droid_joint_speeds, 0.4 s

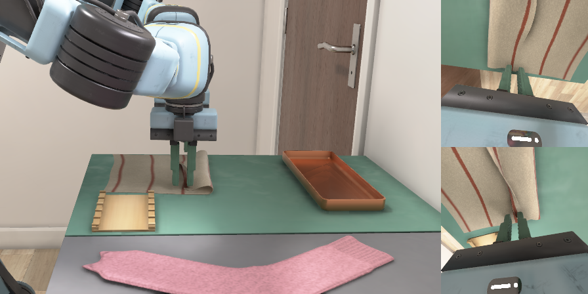R joints 84 30 -86 105 65 -86 -12, 427 -102 23, 1 0 -100, 100 -5 1, 14. L joints 93 31 -96 105 71 -79 -16, 430 112 24, 0 0 -100, -100 4 0, 14. Torso joints 456. Base. Camera 385 -1066 339, 11 96 -26, 99 -10 4

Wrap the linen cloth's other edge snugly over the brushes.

[0.08, 0.09, -0.01, 0.40, 0.07, -0.14, 0.29, 0.78, 0.06, 0.10, 0.04, 0.41, 0.02, -0.15, 0.28, 0.79, 0.001, 0.000, 0.000, 0.000]
